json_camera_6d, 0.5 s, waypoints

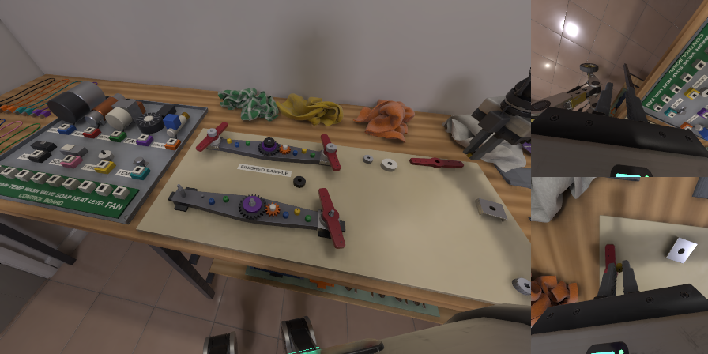R 527 -62 513, 1 65 76, 13 75 -64, 12. L -467 85 263, 0 65 76, -7 -76 65, 24. Base. Head -10 49. Camera 1269, 0 -65 -76
{"right": {"position": [0.527, -0.062, 0.513], "rotation": [0.991, -0.109, 0.079, 0.134, 0.754, -0.643], "gripper": 0.012}, "left": {"position": [-0.467, 0.085, 0.263], "rotation": [-0.998, 0.053, -0.046, -0.070, -0.756, 0.650], "gripper": 0.024}, "base": [0.000, 0.000, 0.000], "head": [-0.169, 0.862]}

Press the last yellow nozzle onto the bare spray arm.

{"right": {"position": [0.403, -0.051, 0.498], "rotation": [0.997, -0.057, 0.050, 0.076, 0.757, -0.649], "gripper": 0.000}, "left": {"position": [-0.468, 0.085, 0.263], "rotation": [-0.998, 0.053, -0.046, -0.070, -0.756, 0.650], "gripper": 0.024}, "base": [0.000, 0.000, 0.000], "head": [-0.168, 0.862]}
